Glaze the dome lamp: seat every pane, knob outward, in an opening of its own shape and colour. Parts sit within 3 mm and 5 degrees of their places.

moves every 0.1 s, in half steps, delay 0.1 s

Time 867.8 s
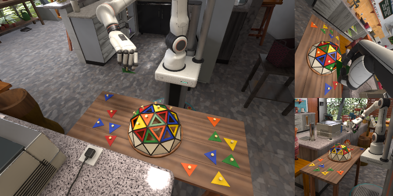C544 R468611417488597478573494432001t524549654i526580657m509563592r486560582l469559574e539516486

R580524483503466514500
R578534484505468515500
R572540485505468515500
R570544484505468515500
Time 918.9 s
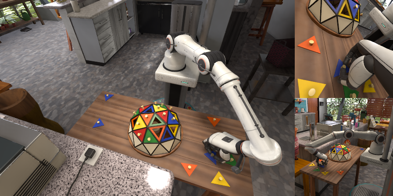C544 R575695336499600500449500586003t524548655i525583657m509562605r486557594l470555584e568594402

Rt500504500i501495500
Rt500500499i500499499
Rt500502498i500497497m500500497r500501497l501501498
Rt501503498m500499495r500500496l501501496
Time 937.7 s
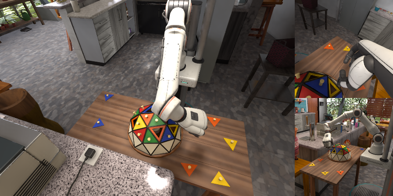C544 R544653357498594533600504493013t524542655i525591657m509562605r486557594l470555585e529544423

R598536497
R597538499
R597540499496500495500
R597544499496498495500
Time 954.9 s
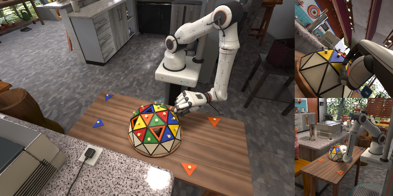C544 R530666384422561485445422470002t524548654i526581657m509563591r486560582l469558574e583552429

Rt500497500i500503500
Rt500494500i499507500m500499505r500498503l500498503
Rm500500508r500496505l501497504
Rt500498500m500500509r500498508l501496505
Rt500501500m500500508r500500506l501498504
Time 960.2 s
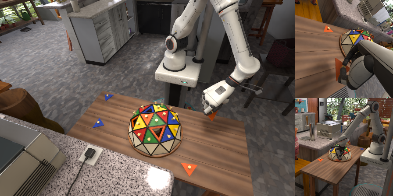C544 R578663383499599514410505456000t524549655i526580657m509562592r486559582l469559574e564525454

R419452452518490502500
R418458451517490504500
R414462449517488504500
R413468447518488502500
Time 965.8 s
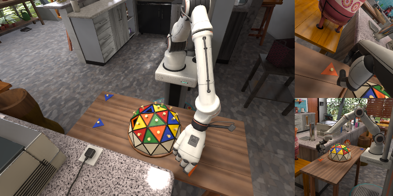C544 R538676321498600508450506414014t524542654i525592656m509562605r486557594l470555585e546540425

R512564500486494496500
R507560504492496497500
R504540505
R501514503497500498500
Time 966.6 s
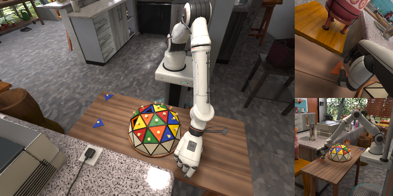C544 R541691320501600499454500411014t524542654i525592656m509562605r486557594l470555585e546547419

R496518502t500505500i500495500
R499512502
Rt500503500i500495500
Rt500502500i501495500
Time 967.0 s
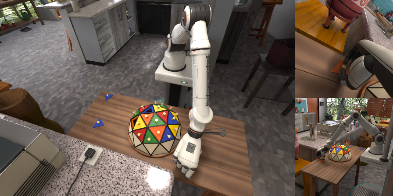C544 R541695320501600499454500411007t524546654i525587657m509562605r486557594l470555585e546549417

Ri501495500
Rt500503500i501495500
Rt500503500i500495500
Rt500504500i500495500
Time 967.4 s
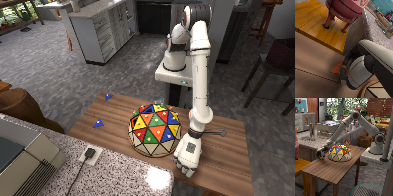C544 R541694320501600499454500411002t524548655i526582657m509562605r486557594l470555585e546549417

Rt500500499i500499499
Rt501502498i501497497m500500496r500500497l501501497
Rm500499495r500500496l501501496
R498488503t500504499i500496499m500500495r500500496
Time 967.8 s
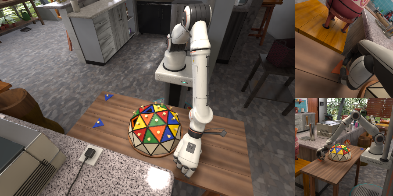C544 R541694320501600499454500411000t524549654i526580656m509562603r486557592l470556583e546549417

R498476503t500504499m500500495r500500496l501501496
R495454504500502500500m500500496r500500496
R490440508501504498500i501496498m500500496r500501496l500501497
R480422513501514496500m500500496r500501496l500501497
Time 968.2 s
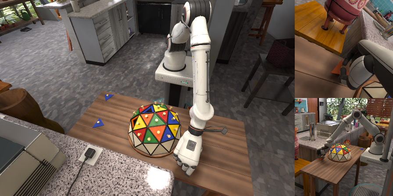C544 R540690321501600499453500412000t524550654i526580657m509562598r486557587l470557579e546546420

R471418519501524491500
R467426521503530488500m500501497r499501497l500501497
R466442523506534487500
R465450520507534486500
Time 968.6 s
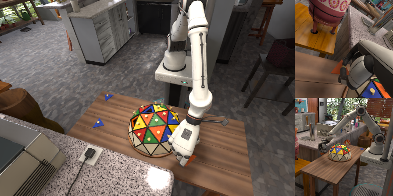C544 R535673324507600498439503420000t524550654i526579657m509562593r486558583l470558575e544537429

R464452522507534486500m500501499r500502499
R462454525509534487500
R459458526509532487500
R459460526509532487500
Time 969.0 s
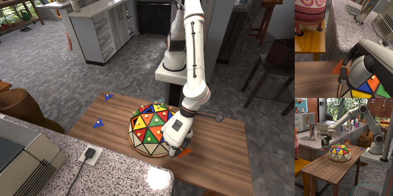C544 R527661329519598499420515442000t524550654i526579657m509564592r486560582l469558574e541532435

R456462526510534488500
R455464528513534487500
R453466529513532487500
R451470530513532487500
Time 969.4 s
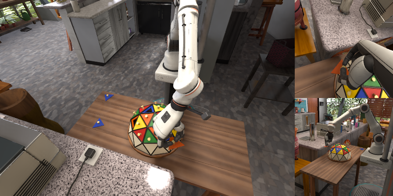C544 R519654334529596500410527465000t524550654i526579657m509564592r486560582l469558574e537530439

R450472532513532487500
R449476531515532488500
R449478531515530488500
R448482533518530488500
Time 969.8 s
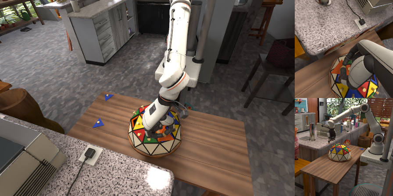C544 R509648341538593501408538490000t524550654i526579657m509564592r486560582l469558574e533529440

R446484534518530488500
R446488534518530488500
R445490536520530487500
R445494536520530487500
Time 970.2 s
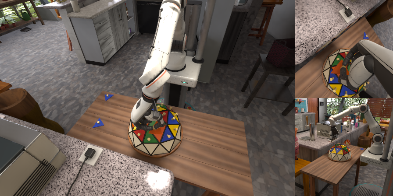C544 R498644348547588502413546516000t524550654i526579657m509564592r486560582l469558574e527531438

R446496534519530489500
R446500534522528488500
R445504536522528488500
R445510536522526488500
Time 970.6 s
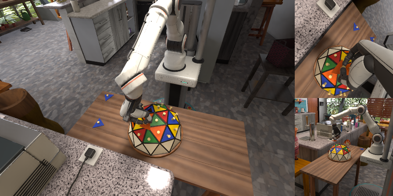C544 R487643355556583503424550542000t524550654i526579657m509564592r486560582l469558574e519536434

R447510537523526487500
R450514536525526488500
R450520536524526489500
R453524536525524488500
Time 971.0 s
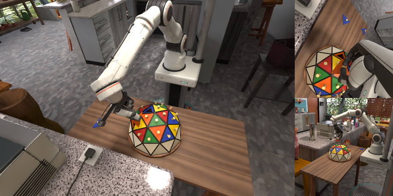C544 R476646363564577504440547564000t524550654i526579657m509564592r486560582l469558574e509545429

R453528539525524488500
R454542541525522488500
R456554545524520489500
R476560537517514492500
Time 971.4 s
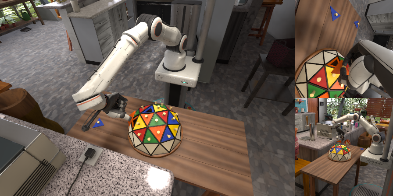C544 R466653371571570505457538582000t524550654i526579657m509564592r486560582l469558574e497559424

R498552525509506497500
R507530514503502499500
hold
hold
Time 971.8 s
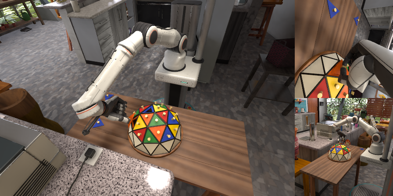C544 R465662376574567506462534586000t524550654i526579657m509564592r486560582l469558574e492566423

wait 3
R502498501
hold
hold
R511506502499506497500
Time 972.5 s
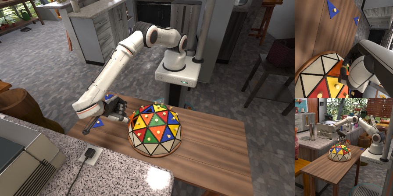C544 R465662376573568506462534586000t524550654i526579657m509564592r486560582l469558574e492566423

R518512502499512494500
R518512502499512494500
R515510503499510497500
R512508503
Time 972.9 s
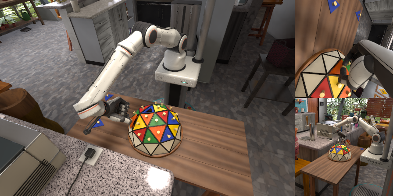C544 R468664375576565500470536588000t524550654i526579657m509564592r486560582l469558574e492566423

R509504504
R508502503498500499500
R506504502
R503502502500500500500
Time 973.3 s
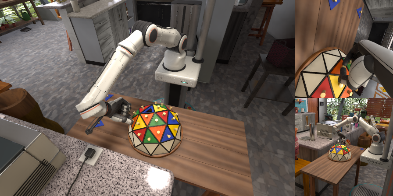C544 R470666376576565498471536589000t524550654i526579657m509564592r486560582l469558574e492565424

hold
R502498501
hold
Ri500498499
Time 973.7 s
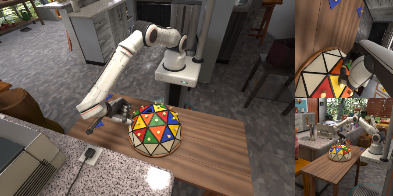C544 R470666376576565498471536589000t524550654i526579657m509564592r486560582l469558574e492565424

Rt500501500i500499500
Rt500499500i500501500
Rt500498500i500501500
Rt500498500i500502500
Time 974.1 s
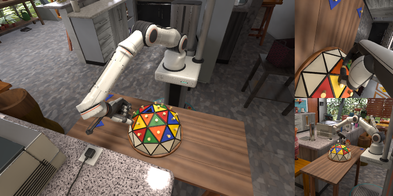C544 R470666376576565498471536589002t524549655i526580657m509564592r486560582l469558574e492565424

Rt500498500i500503500
Rt500495500i499507500m500499502r500499502l500499502
Rt500496500i499507500m500499507r500500504
Rt500498500m500499510r500500505l501496505
